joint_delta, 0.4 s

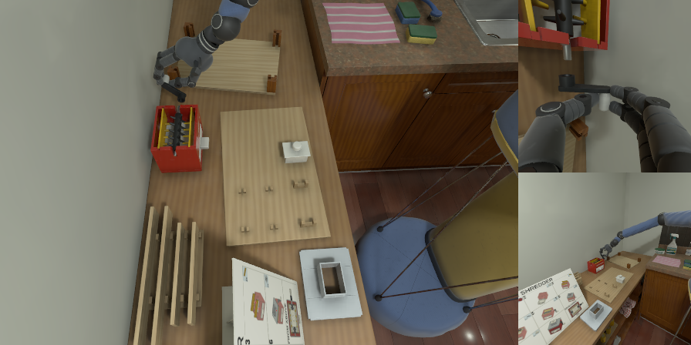R joints 95 60 -116 94 -29 -26 119, 984 -498 154, 73 -5 -68, 68 -5 73, 14, tips 0 -19 175, 15 17 177, -15 18 177. Torso joints 748. Base. Camera 802 262 843, -8 -50 -86, -99 12 2

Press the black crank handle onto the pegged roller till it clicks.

R491494503502511490499486t500527487i500478490m500478490 B500500500
